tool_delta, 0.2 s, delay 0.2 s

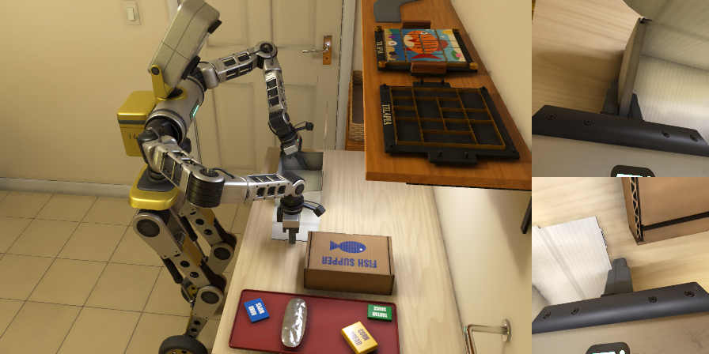R 44 1039 1141, 0 100 0, -12 0 -99, 0. L 107 1036 1547, 43 90 -5, -12 0 -99, 9. Base. Camera 1060, -2 57 82, 100 4 0

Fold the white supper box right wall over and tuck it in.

R499489509500500500500 L497500508500500500491 B500500500
